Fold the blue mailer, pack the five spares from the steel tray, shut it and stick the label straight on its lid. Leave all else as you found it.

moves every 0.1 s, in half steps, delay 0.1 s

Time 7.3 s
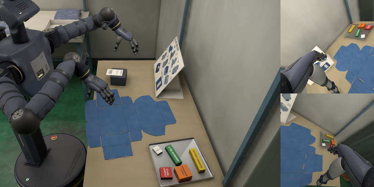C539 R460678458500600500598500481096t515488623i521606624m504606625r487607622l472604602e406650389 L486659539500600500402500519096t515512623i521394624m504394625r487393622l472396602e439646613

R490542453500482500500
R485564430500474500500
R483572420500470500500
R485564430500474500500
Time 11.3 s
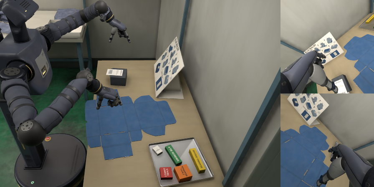C539 R470697465501600500596499530071t515488623i516605624m506544580r490540574l478537570e411661385 L476659570500600500400500496072t515512623i515394624m506457575r490460566l479461559e413646631

Rm500500495r500500498l500502496
R498502498500496500500t500507501i500493501m500500497r500501495l501501497 L500508496500504500500t500493502i500507502
R496508494502488498500t500512502i500489502r500501496 L502522490498514498500t500488502i500511502
R492514488504478496500t500513501i500488501 L504540482496526496500t500489501i500512501
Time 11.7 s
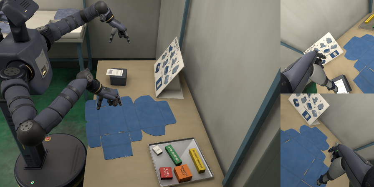C539 R470697464501600500595499532065t515492624i515600625m506544574r490540567l479540561e410661385 L476660569500600500400500499066t515509624i515399625m506457575r490460566l479461559e413646631

R486522484506468496500t500511498i500490497 L505558474494538494500t500490499i500511496
R484526480508460496500t500506497i500496500 L507570468494548492500t500492495i500504499
R485530478508454494500t500503496i500497496 L509578464494552492500t500496498i500503496
R485530476508454494500t500503501i500496500m500500499r500500499l500500499 L509582462492554492500t500497499i500502500
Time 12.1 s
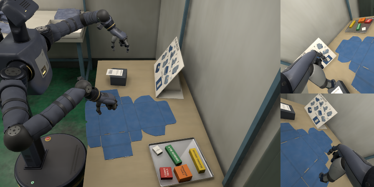C539 R467702461503600505584495554046t515505622i515590624m506544575r490540567l479540560e401662380 L478673563504600496404505528045t515494622i515411624m506457575r490460566l479461559e410654634

R485530476508454494500t500498502i500498497m500500499 L511584462492554490500t500494503i500508500m500500498r500500498l500500499
R485530476508454494500t500501500i499500500m501500500 L511584464492554490500t500500499i500500499m500500499r500500499l501500500e490542504
R485532476508452492500t500507501i500494500m500500499r500500499l500500499 L511584464492554492500t500499500i500502499
R485532476508452492500t500499499i500501499m500500501r500500501l500499500 L511584464492554492500t500494500i500506499m500500498r500499498l500500498
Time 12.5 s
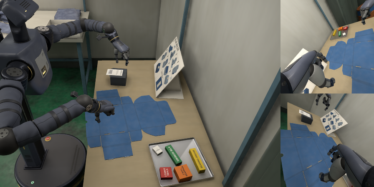C539 R464709456505599512560487579043t516506623i515587622m507544574r490540566l479540559e391662376 L480691555507599489423513563041t516492623i515415622m506457573r490460565l479461559e408664636

R487530476508452494500t499500500i500500499r500500501 L511584462492554490500t500503499i500498499m500500501r500500501l500500501
R487530478508452494500t500504500i500496500m500500499r500500499l500500499 L511584462492554490500t500502500i500498500r500500501l500500501
R484530480510454494500t501512500i501489500m500500497r500500497l501500497 L511584464492554492500t500498500i500501500m500500499r500500499l501500500
R486540482508458494500t501510500m500500497r500500497 L511584468494548492500t500491500i500509499m500500497r500500497l500500497
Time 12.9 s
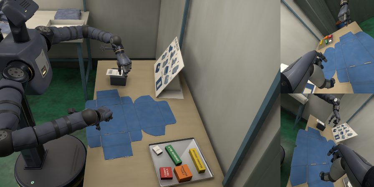C539 R461715451504598520529480594037t515511623i515582622m506544573r490540565l479539558e389664376 L482709547507598481454520587041t515492623i515415622m506457574r490460566l479461559e411674632

R490560486504470496500t500505499i500496499m500500497r500500497l501501497 L507590476496534494500m500500497r500500497l501500497
R494576492502482498500t500501500m500500497r500500497l501501498 L502594486498520496500i500504500m500500497r500500497l501500497e507544474
R496584496t500499500i500501500m500500497r500500497l500500498 L500594496498510498500t500499500i501500500m500500497r500500497e498538482
R498584500m500500497r500500497l500500498 L500588500t499510498i500489500m500500504r500499503l500500503
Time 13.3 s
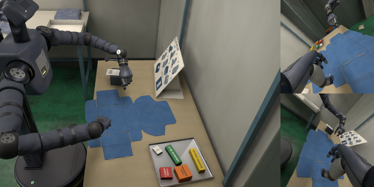C539 R459731449502597524510476596027t516518623i516575621m506544569r490540561l479540555e392670378 L483731542505597476476525594028t515483623i516424621m506457569r490460561l479461555e414687623

R498582500m500500497r500500497l500500498e516524510 L500582502t500511498l499499504
R500570500m500500497r500501497l500501498e516520510 L500568500t501508498i499492500l500500503
R502550500t500501500m500500497 L500550500r500500502l500500502
R500530500i500499500m500500497l500501499 L500530500t500501499
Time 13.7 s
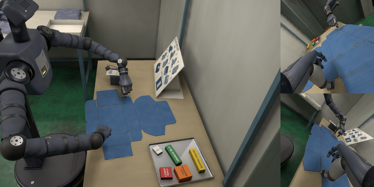C539 R459745449502597524510476596027t516517623i516576621m506544565r490540558l479540552e394674379 L483745542505597476476525594043t516493621i515413621m506457574r490459565l479460559e413693621

Rm500501498r499501499l500501499 L500512500
R498508500 Lt501500500
Rr500501499 L500504500t498500500
Rr500502499
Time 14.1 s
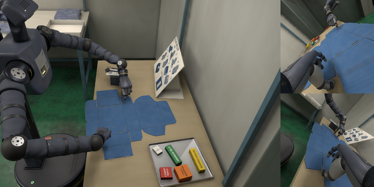C539 R459746449503597524510476597025t515519623i516575621m506545563r490541557l478541551e395675380 L483747542506597476476525594043t515493620i515413621m506457574r490459566l479461560e413694620

R500504502 Lt499501500
R500502502502498500500 Lt499501500
L502502500500500500500
hold
R502502506 L498502498t500501501
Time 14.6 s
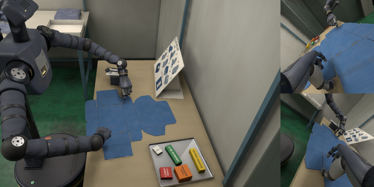C539 R459746449503597524509476597026t515519623i516575621m506545563r490543556l478542551e395675380 L483747542506597476476524594043t515493620i515413621m506457574r490459566l479461560e413694620

R508502514 L492502488
R508502518 L496504482t500501500
R496502512 L510504482t500501500
R484502504 L524504487
